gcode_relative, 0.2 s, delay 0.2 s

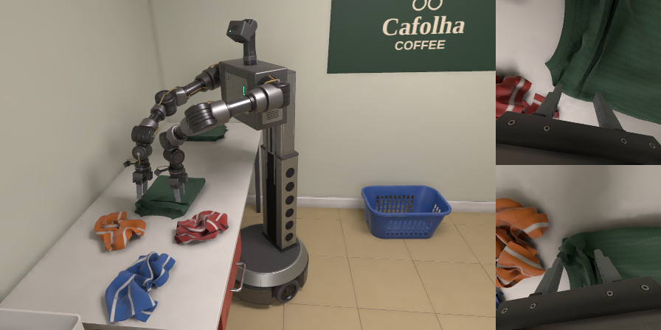R 663 -16 879, 21 7 -98, -58 -79 -18, 56. L 519 105 879, 0 0 -100, -61 -79 -1, 56. Base. Camera 909 1439 1723, -44 -77 -46, -86 51 -4

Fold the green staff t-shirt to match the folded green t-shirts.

T1 G91 G1 X-1.4 Y-2.1 Z3.5 A-0.2 B0.2 C-0.1 S56.3
T2 G91 G1 X-0.8 Y-1.2 Z2.7 A-0.3 B0.1 C0.0 S55.8
